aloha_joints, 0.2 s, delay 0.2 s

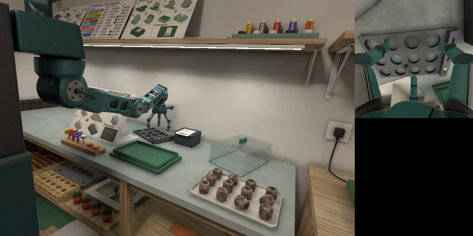R joints -6 67 43 19 -74 152, 720 101 59, 0 0 -100, -82 -57 0, 113, tips 0 -65 153, 56 32 153, -56 32 153. Torso joints 543. Base. Camera -264 -598 421, 84 49 -24, 52 -85 7
[-0.105, 1.167, 0.747, 0.329, -1.299, 2.647, 0.77, 0.000, -0.065, 0.153, 0.056, 0.032, 0.153, -0.056, 0.032, 0.153, 0.543, 0.000, 0.000, 0.000]

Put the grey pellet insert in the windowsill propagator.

[-0.106, 1.126, 0.739, 0.371, -1.273, 2.568, 0.77, 0.000, -0.065, 0.153, 0.057, 0.032, 0.153, -0.057, 0.032, 0.153, 0.543, 0.000, 0.000, 0.000]
